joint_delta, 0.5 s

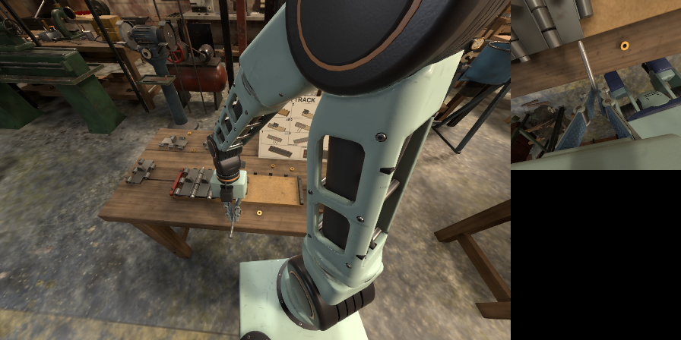R joints -17 12 16 134 5 44 38, 256 185 87, -20 2 -98, -16 -99 1, 8. Torso joints 359. Base. Camera -3 129 640, 64 -5 -77, -8 -100 0

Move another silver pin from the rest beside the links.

R452542519460501492563492 B500500500
